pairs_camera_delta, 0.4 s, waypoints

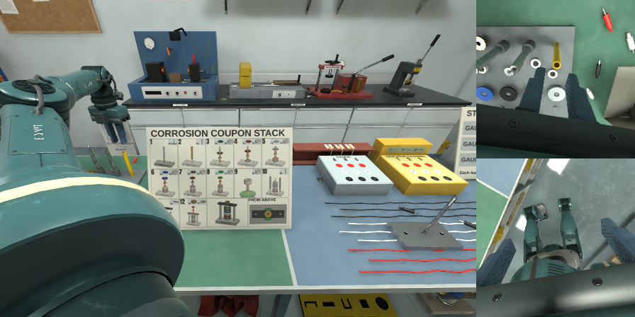R 292 13 75, 0 83 56, 72 39 -57, 110. L -424 -67 687, -1 84 54, 98 13 -18, 27. Base. Head 44 34. Camera 502, 0 -83 -56

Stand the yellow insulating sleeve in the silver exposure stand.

R: position x=+0 y=+0 z=+0 | L: position x=+1 y=+54 z=+33 rotation rx=+0.2 ry=-0.1 rz=-0.2 | base forward=+0 left=+0 turn_left=+0.0
